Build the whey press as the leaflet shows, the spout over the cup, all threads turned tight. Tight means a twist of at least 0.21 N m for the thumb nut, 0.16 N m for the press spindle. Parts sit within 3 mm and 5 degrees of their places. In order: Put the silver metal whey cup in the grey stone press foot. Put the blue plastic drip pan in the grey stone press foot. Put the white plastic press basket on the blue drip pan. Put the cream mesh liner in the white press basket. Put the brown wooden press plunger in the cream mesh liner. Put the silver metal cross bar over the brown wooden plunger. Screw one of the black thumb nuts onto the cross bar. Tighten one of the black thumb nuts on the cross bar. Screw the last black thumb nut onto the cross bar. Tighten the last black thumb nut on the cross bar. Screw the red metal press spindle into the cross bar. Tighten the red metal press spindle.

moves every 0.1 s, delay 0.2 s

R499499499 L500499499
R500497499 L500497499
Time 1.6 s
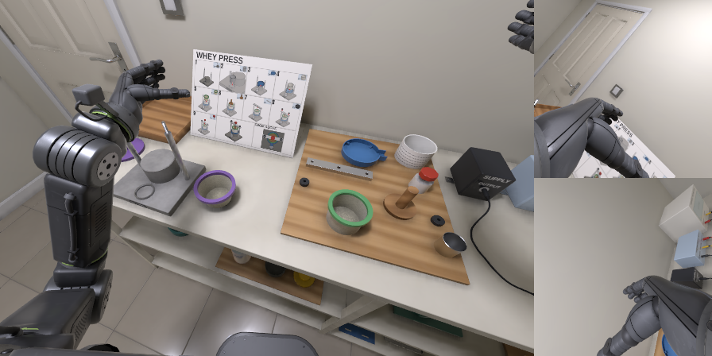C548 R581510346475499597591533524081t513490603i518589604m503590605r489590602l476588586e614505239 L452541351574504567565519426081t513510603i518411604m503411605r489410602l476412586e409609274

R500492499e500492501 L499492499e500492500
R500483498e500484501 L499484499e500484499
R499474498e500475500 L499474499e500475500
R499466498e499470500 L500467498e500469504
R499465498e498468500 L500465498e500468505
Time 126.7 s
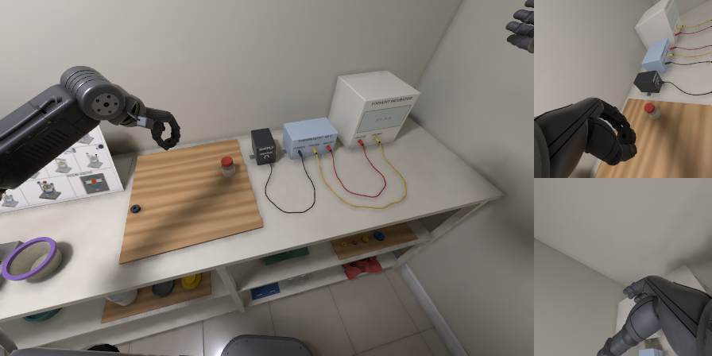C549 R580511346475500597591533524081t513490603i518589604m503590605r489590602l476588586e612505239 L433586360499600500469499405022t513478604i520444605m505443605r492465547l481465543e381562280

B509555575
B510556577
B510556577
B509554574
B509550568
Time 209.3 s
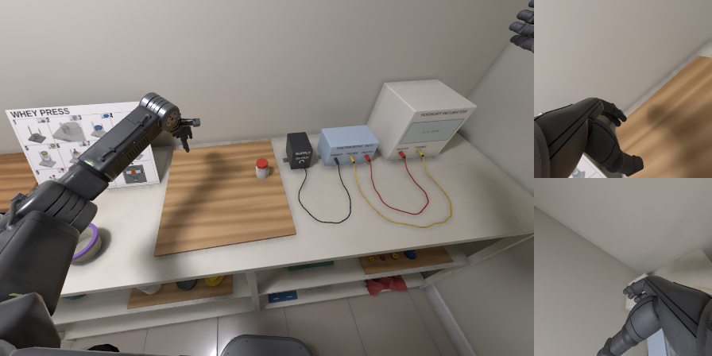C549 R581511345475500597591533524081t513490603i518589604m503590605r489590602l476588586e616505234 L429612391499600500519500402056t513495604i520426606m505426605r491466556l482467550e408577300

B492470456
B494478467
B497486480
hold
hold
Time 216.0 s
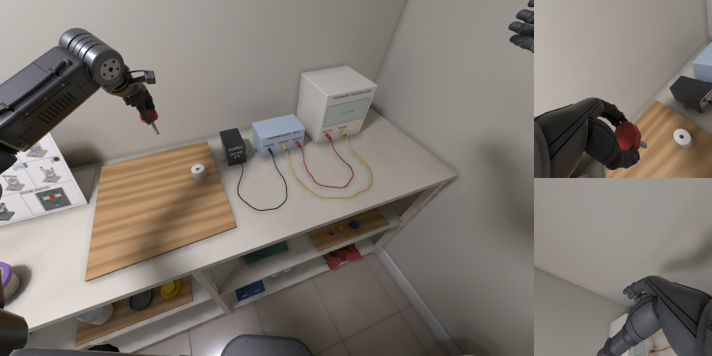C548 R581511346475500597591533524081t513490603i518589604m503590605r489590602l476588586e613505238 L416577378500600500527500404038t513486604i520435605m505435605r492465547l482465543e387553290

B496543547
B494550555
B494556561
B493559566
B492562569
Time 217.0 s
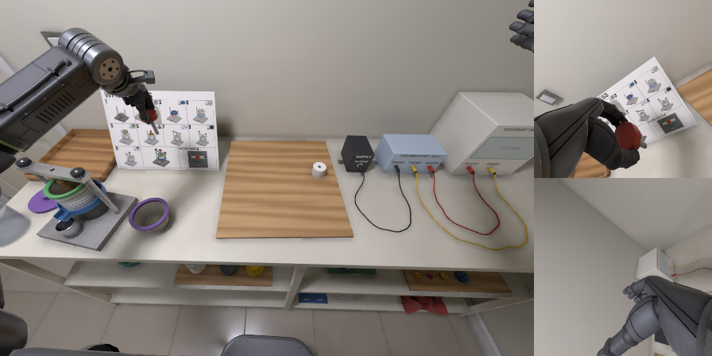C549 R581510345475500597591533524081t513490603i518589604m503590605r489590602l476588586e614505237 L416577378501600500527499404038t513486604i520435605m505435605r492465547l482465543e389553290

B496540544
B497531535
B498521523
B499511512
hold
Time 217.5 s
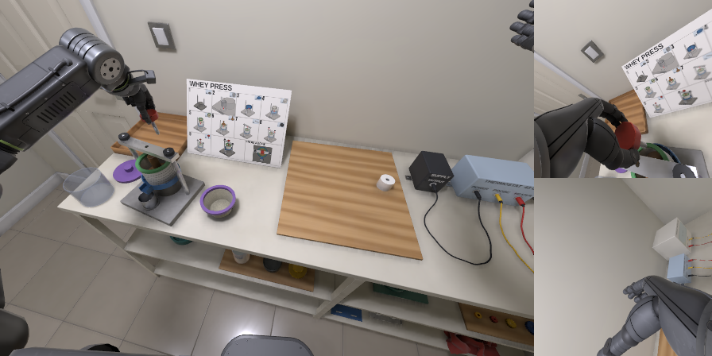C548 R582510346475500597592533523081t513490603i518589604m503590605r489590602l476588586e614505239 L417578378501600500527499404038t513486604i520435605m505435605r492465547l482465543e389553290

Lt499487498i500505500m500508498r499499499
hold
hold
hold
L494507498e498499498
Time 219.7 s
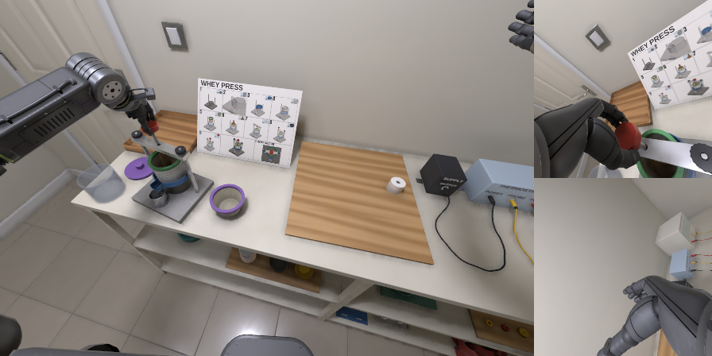C548 R581510346475500597591533524081t513490603i518589604m503590605r489590602l476588586e613505238 L414586377503600501527500404038t513486604i520436605m505436605r491464547l482465543e385553287

hold
Lt500486498m501507498
hold
hold
L500502498
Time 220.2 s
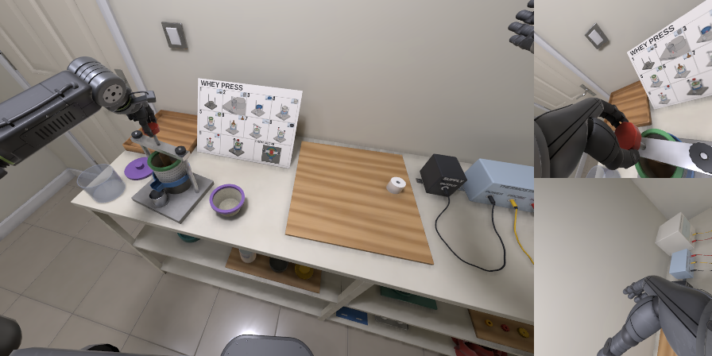C548 R581510346475500597591533524081t513490603i518589604m503590605r489590602l476588586e613505238 L414588378503600501527500404038t513486604i520436605m505436605r491464547l482465543e385553286

L500503499
L500504499
L500504499
hold
L500501498500502500500
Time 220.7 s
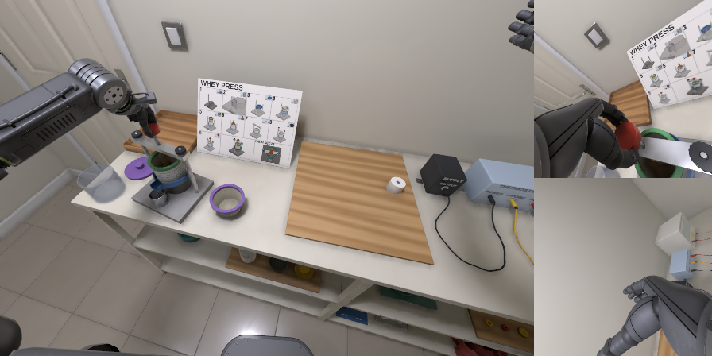C548 R581510346475500597591533524081t513490603i518589604m503590605r489590602l476588586e613505238 L414589378503600501527500404038t512486604i520436605m506435605r491464547l482465543e385554286

L500500498500508500500
L500500499500515500500
L500500499500521500500
L500499499500523500500
L500499499501518500500
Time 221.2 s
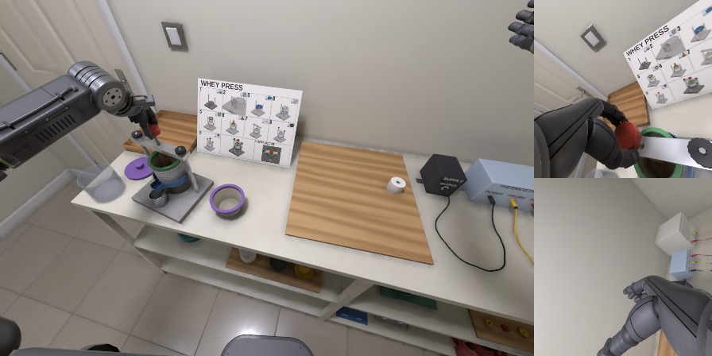C548 R581510346475500597591533524081t513490603i518589604m503590605r489590602l476588586e613505238 L414589378503600501518500402038t513486604i520435606m506435605r491464547l482465543e384554285

hold
hold
hold
hold
hold
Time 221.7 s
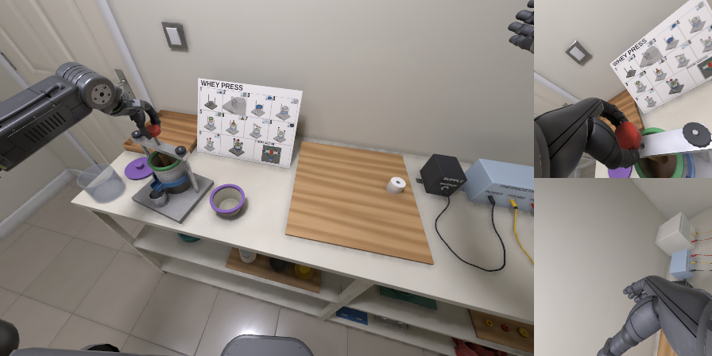C548 R581510346475500597591533524081t513490603i518589604m503590605r489590602l476588586e613505238 L414589378503600501500501400038t513486604i520436606m506435605r491464547l482465543e384554284

L501499498500500502500t500490499m499506499
L501499497499500503500t500497500i500501500m500502500
L501499495499500503500t500501500i500499500m500499500
L500499493t500501500i500499500
L500498491t500502500i500498500m500499500
L501498490t500503500i500499500m500499500
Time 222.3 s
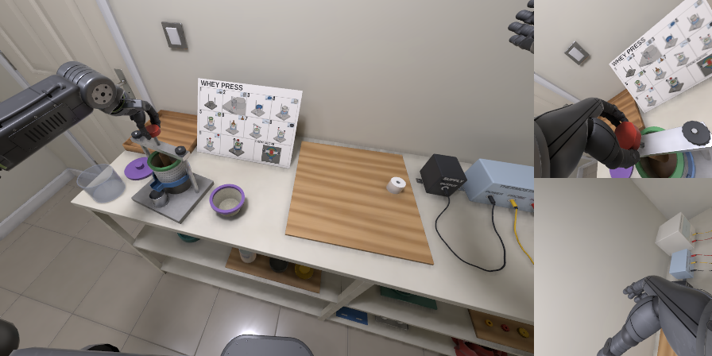C549 R581511346475500597591533524081t513490603i518589604m503590605r489590602l476588586e613505238 L414589377501600500500500400041t513487605i520433606m506432605r491464547l482465543e384554284

L509498489t500506500i500496500m500497500r500501501l500500501
L517498487t500508500i499494500m500495500l500501503
L523499481m500496499r500502505
L523499475i499497499r500501504l501502503
L513500469i500500499m500504500l501501503
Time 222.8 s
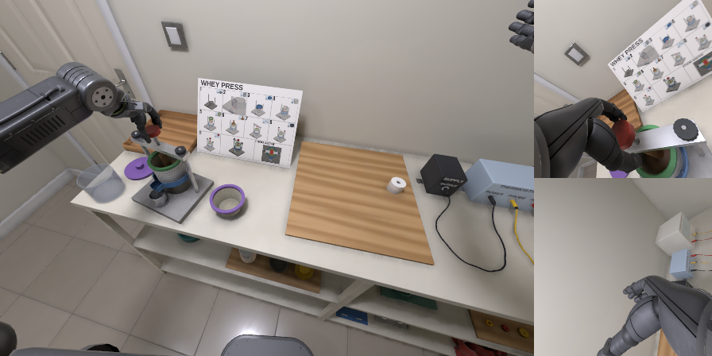C549 R581510345475500597591533524081t513490603i518589604m503590605r489590602l476588586e614505238 L417589373500600500500500400060t513494605i520424606m505419605r491465549l481466545e383554282

L499500466i500501500m500508500r500499503
L483500470m499510500r500499503l501501502
L471500477m497511500l500500501
L464501490i500501500m497508500r500500502l500500501
L462502503m497503500
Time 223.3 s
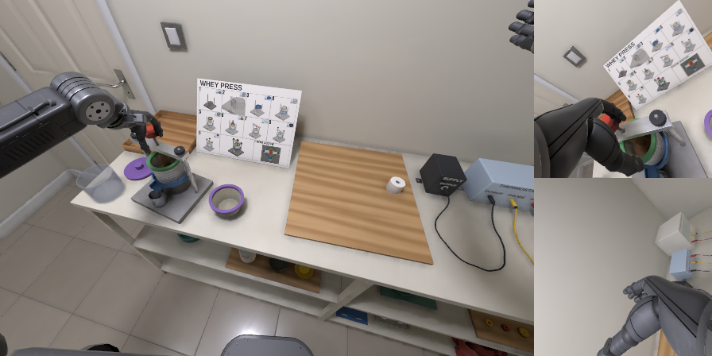C548 R581511345475499597591533524081t513490603i518589604m503590605r489590602l476588586e613505238 L418589363500600500499500400059t513496605i520425605m508424605r491465554l482468549e378554277

L468503517m498500500l500500501e501497503
L478502527m499498500r500501501
L493501530i500495500m500497501
L508501529i501492500
L521501523i502490500
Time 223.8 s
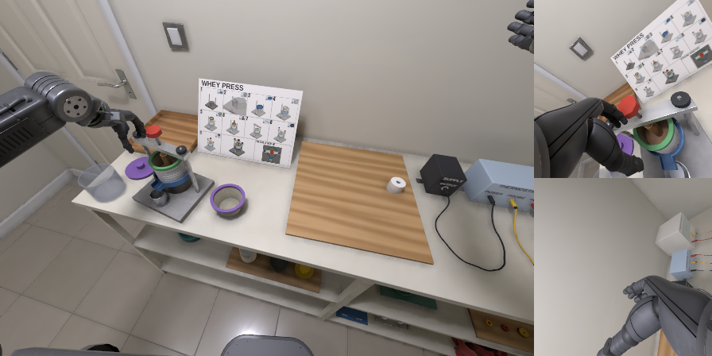C548 R581510346475499597592533524081t513490603i518589604m503590605r489590602l476588586e614505239 L406590368501600500500500400053t513496605i518432606m505428605r491466556l482467550e378553276

L529500514i503491499m501499500
L534499504i503495499
L533498495i503501500
L530498486i502502500
L524499477i500504501
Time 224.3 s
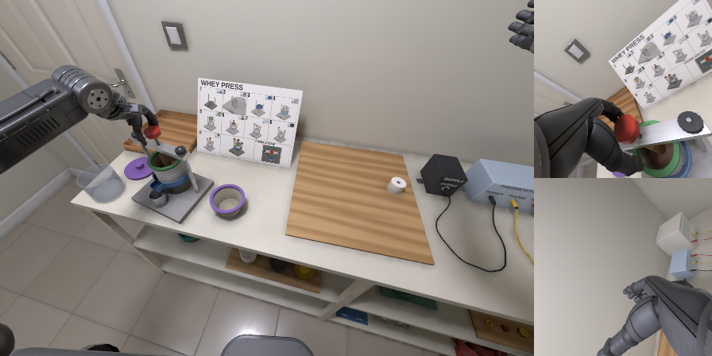C549 R581511346475500597591533524081t513490603i518589604m503590605r489590602l476588586e613505238 L415590373500600500500500400063t513496605i520421605m505421606r491466556l482467550e382554282

L513499470m500509500
L499500466i499503500m499511499
L484500469m498512499
L471500477m497511499
L464500490
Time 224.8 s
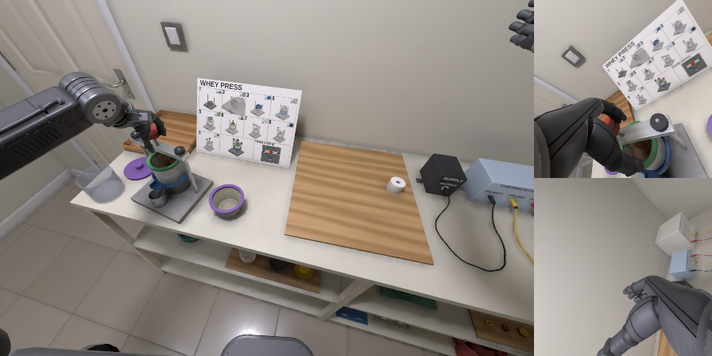C549 R581511345475500597591533524081t513490603i518589604m503590605r489590602l476588586e613505238 L419590364500600500499500400058t513496605i520425605m507426605r491466556l482467550e378554276

L464502503m498501500
L470502516m499498500
L479501526m500495501
L493501530i499495500m501495501
L508502530i500491500e515499527
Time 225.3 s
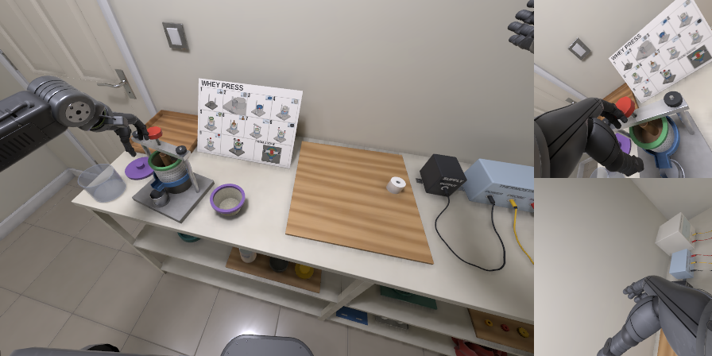C548 R581510346475499597591533524081t513490603i518589604m503590605r489590602l476588586e614505239 L408590365501600500499500400053t513496605i520431605m504430604r491466556l482467550e377554273

L521502523i501489500e515498526
L529500515i502490500m500499500e512498519
L534499504e509502513
L533498495e506501509
L530499485i502503500
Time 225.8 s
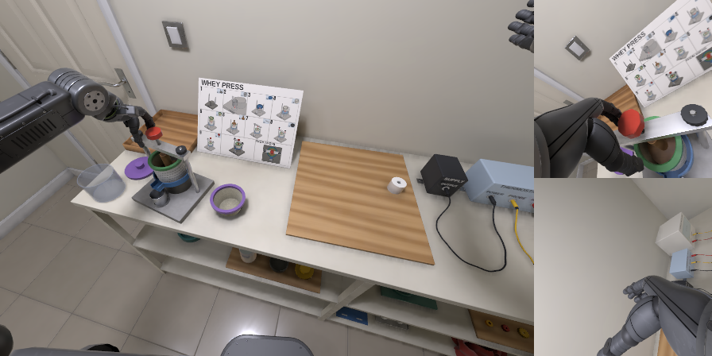C549 R581510346475500597591533523081t513490603i518589604m503590605r489590602l476588586e614505238 L413591374501600499500499400061t513496605i519420605m505424605r491466556l482467550e382554281

L524499477i501504500m501505500
L512499470i500504500m501509500
L499499466m500511499
L484500469m499513499
L472500477i500501500m498511499
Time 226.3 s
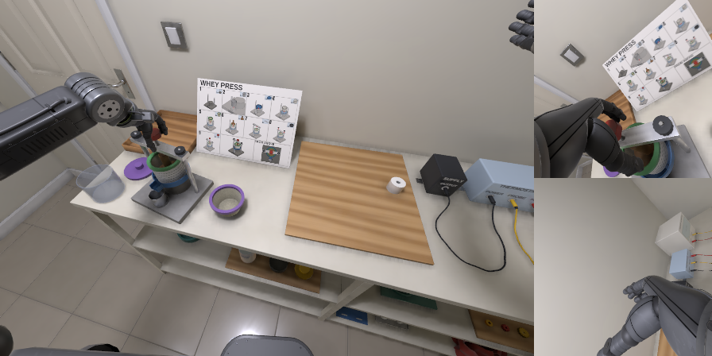C549 R581511345475500597591533524081t513490603i518589604m503590605r489590602l476588586e613505237 L420591366500600500499500400061t513496605i520425605m508420605r491466556l482467550e379554278

L465501490m498506500
L464502503m498502500
L470502517m498499500
L478501526m499496501
L493501530i500495500m500495501
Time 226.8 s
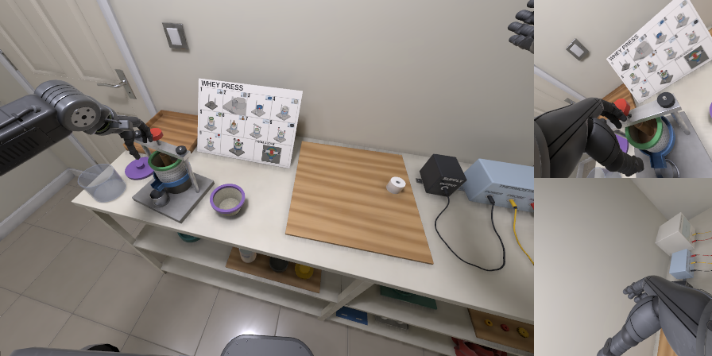C548 R581510346475499597591533524081t513490603i518589604m503590605r489590602l476588586e614505239 L409592364501600500499500400053t513496605i520430605m505431604r491466556l482467550e377554273

L507501529i500491500m501495501
L521501523i501489500
L528501515i502489500
L526499506i504494500
Li503499500
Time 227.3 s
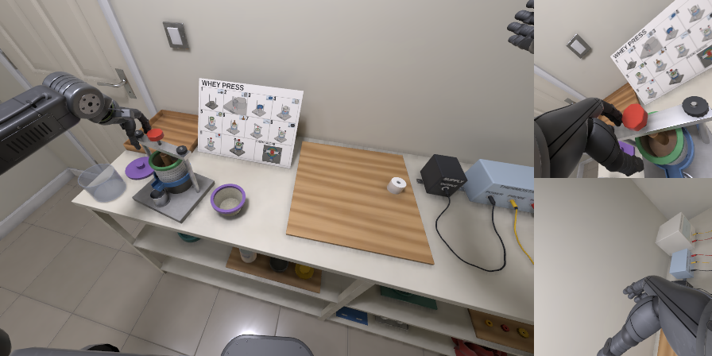C549 R581510346475500597592533523081t513490603i518589604m503590605r489590602l476588586e614505238 L410593373501600499500499400060t513496605i518421605m506425606r491466556l482467550e382555280

Li502502500
Li500504500m500503499
Li499505500
Li499505500m500505499
L503499498i499505500m500506500
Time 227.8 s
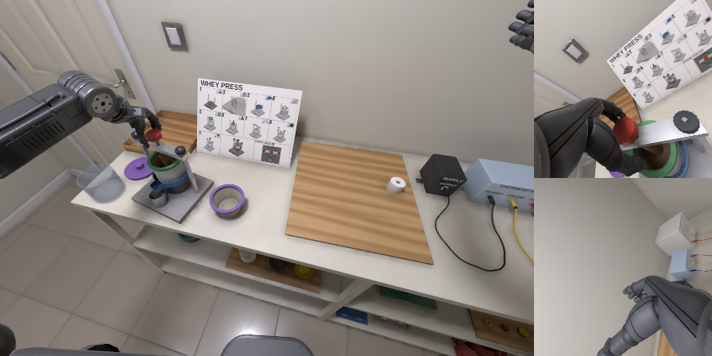C548 R581510346475500597591533524081t513490603i518589604m503590605r489590602l476588586e614505238 L413592374501600500500500400062t513496605i521422605m505422605r491466556l482467550e382555282

L510500496i499505500
L517500492i499505500m501506500
L522501484
L522501476i500505501e495497493
L512500469i500502500m500511499
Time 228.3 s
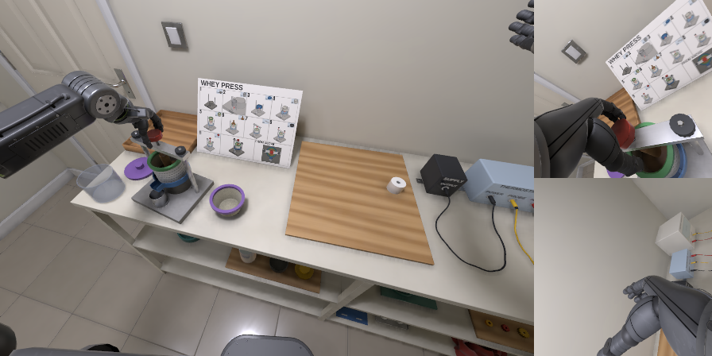C549 R581510345475500597591533524081t513490603i518589604m503590605r489590602l476588586e614505237 L417593373501600500500500400061t513496605i520426605m505419605r491466556l482467550e382555282

L499500465i500498500m499514499
L483500469m498513499
L471501477
L465502491m498502500
L465503503m498499501
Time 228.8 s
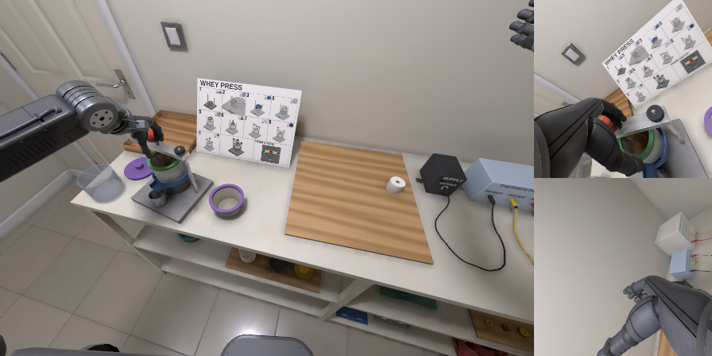C548 R581510346475499597591533524081t513490603i518589604m503590605r489590602l476588586e613505239 L417592363500600501499501400055t513496605i520426605m506432604r491466556l482467550e377554274

L470502517m499496501
L478501525i500498500m500494501
L493501530i500494500m500495500
L507501530i501491500m500496500
L521501523i502490500
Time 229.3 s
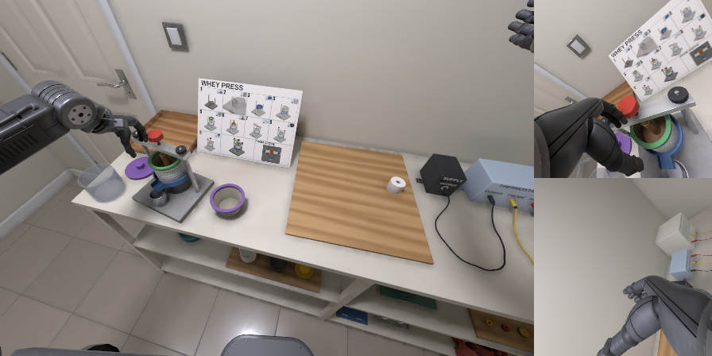C548 R581510346475499597591533524081t513490603i518589604m503590605r489590602l476588586e613505239 L406593367501600500500500400053t513496605i519432605m505428605r491466556l482467550e377554274

L529500514i503491499
L534499504i503495499
L533498495i503501500
L530498486i502503500m501501500
L526499479i500504501m502506500e498498497
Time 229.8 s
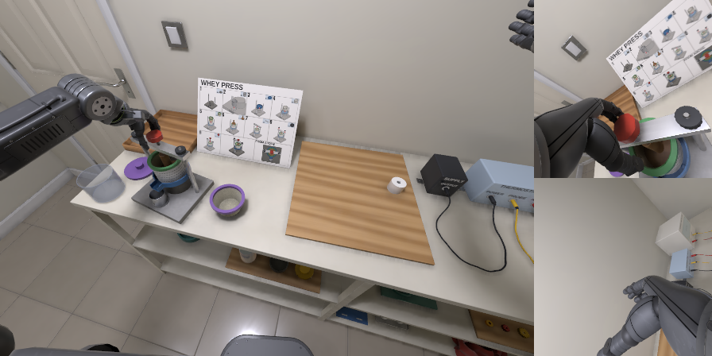C549 R581510346475500597591533524081t513490603i518589604m503590605r489590602l476588586e613505238 L415594373500600500500500400063t513496605i520420605m504420605r491466556l482467550e382555281

L520499471i499504501m502510500e493495490
L511499465m500512500
L492499463m499511499
L472499466500500500500
L455500481m500499500
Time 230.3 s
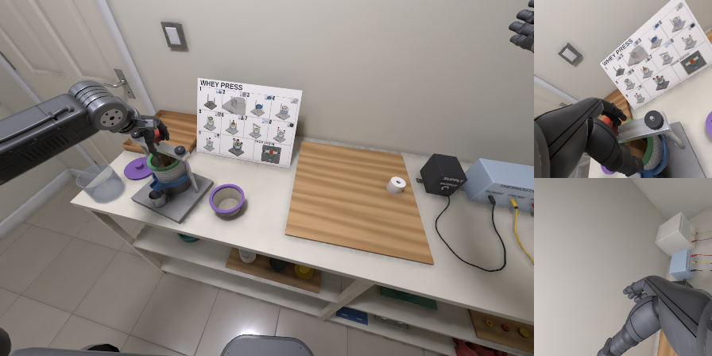C548 R581510345475500597591533524081t513490603i518589604m503590605r489590602l476588586e613505238 L421594365500600500500500400058t513496605i520425606m506427605r491466556l482467550e380554279

L448500499m500496501
L456500521
L471500537
L495500540
L515500534
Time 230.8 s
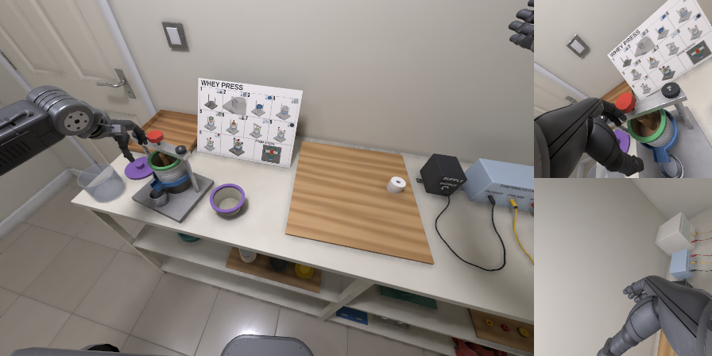C548 R581510346475500597591533524081t513490603i518589604m503590605r489590602l476588586e614505239 L405594365501600500499500400058t513496605i520425606m506426606r491466556l482467550e376554272

L527499521
L532498509
L534498500
L534498494i502504500
L532498487i502507500
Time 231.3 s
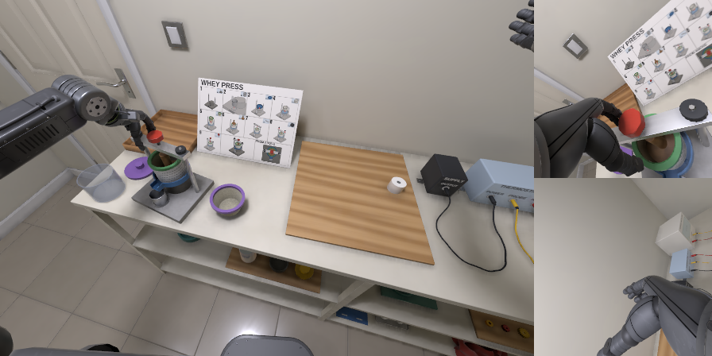C549 R581510346475500597592533524081t513490603i518589604m503590605r489590602l476588586e614505238 L412594373500600500500500400061t513496605i519420605m506425606r491466556l482467550e382555281

L528498479i501507500e499497499
L522498470m500509500
L512499464i499500500m500512499
L492500463i499498500m499512499
L472500466m499506499
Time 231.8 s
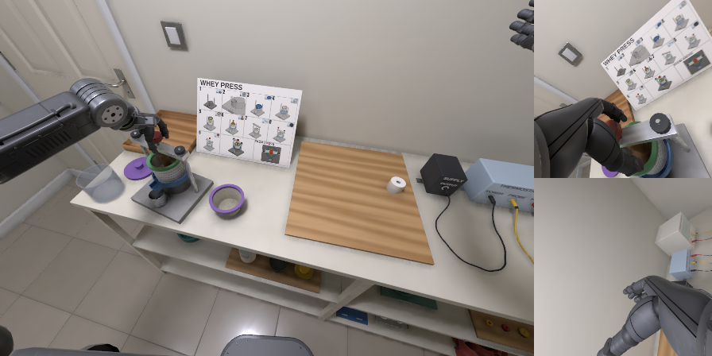C548 R581510345475500597591533524081t513490603i518589604m503590605r489590602l476588586e613505238 L421594367500600501499501400058t513496605i520427605m506424605r491466556l482467550e380554279

L455500482i500499500m499499500
L449500499m500496501
L457500521
L472500536
L495500540
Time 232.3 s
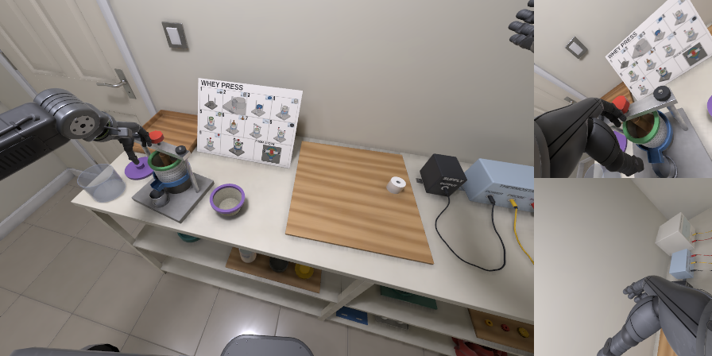C548 R581510346475500597591533524081t513490603i518589604m503590605r489590602l476588586e614505239 L407594362500600500499500400058t513496605i520426605m505426605r491466556l482467550e376554270

L514499535
L527499522e516501527
L530498509e512499520
L525498501
L517498498
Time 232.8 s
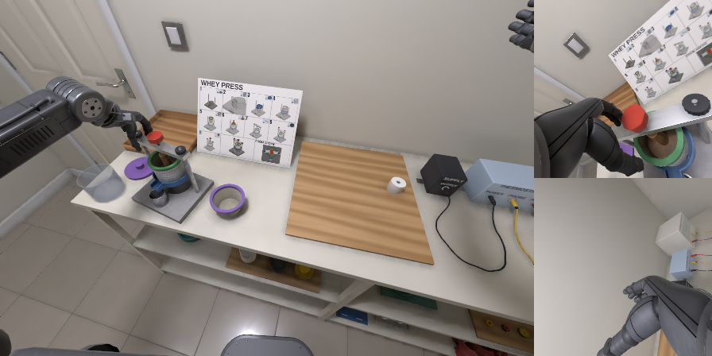C549 R581510346475500597591533524081t513490603i518589604m503590605r489590602l476588586e614505238 L409595373500600500500500400059t513496605i518423605m506426605r491466556l482467550e381555280

Li502506501
Li502507501
Li502508501
Li502509501
Lt500498500i500504501m501500500
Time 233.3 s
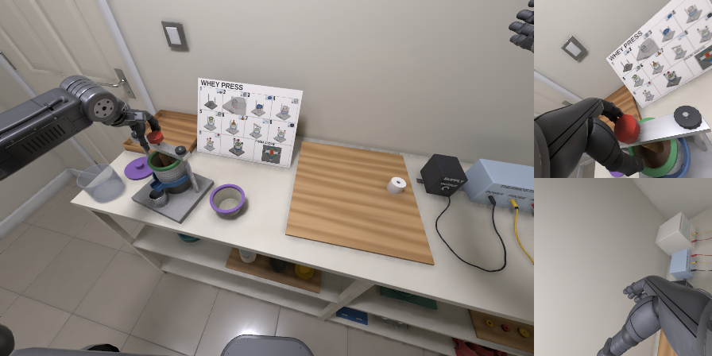C549 R581510345475500597591533524081t513490603i518589604m503590605r489590602l476588586e614505238 L413595374500600500500500400061t513496605i520421605m505424606r491466556l482467550e382555281

L504499500m500501500
L503500503t500491500i498506500m500505499r500500498l501500499
L503500506t501483499i499511500m500510499l501500498
L503500507t501478497i499513500m500512498r500500497
L502500506l501500498
